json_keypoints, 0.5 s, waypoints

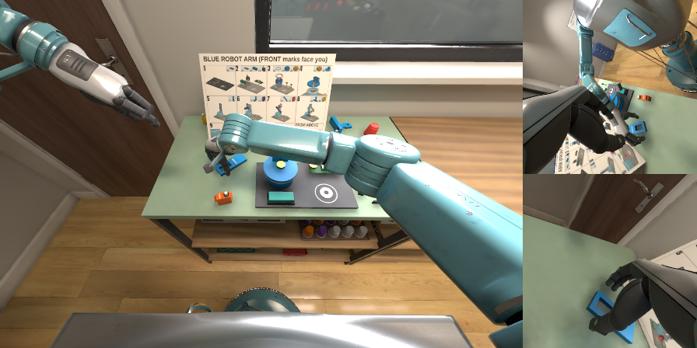R 541 137 830, 2 2 -100, 76 65 2, 65, tips 15 6 125, 24 86 125, 6 85 125. L 487 252 1045, 31 -15 -94, 36 93 -3, 21, tips 15 -22 124, 15 -72 126, 7 -44 74. Base. Camera 174 0 1275, 59 0 -80, 1 -100 0
{"right": {"points": [538.6, 135.5, 949.9, 508.6, 110.0, 828.9, 572.8, 164.9, 830.9], "thumb": [15.3, 6.0, 124.8], "index": [23.7, 85.7, 125.5], "middle": [6.3, 85.4, 125.3]}, "left": {"points": [449.8, 270.3, 1157.8, 494.5, 271.2, 1044.6, 479.7, 232.6, 1045.9], "thumb": [15.0, -21.5, 124.1], "index": [15.3, -72.2, 125.7], "middle": [6.7, -43.6, 73.7]}, "base": [0.0, 0.0, 0.000]}

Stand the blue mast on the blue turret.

{"right": {"points": [538.1, 135.0, 934.3, 513.7, 114.2, 813.5, 566.9, 159.7, 815.2], "thumb": [15.4, 11.5, 124.8], "index": [23.7, 75.9, 125.5], "middle": [6.3, 75.7, 125.3]}, "left": {"points": [449.9, 270.1, 1157.8, 494.6, 271.2, 1044.5, 479.7, 232.4, 1045.9], "thumb": [14.9, -21.6, 124.1], "index": [15.2, -71.2, 125.7], "middle": [6.7, -43.7, 73.9]}, "base": [0.2, -0.1, 0.000]}
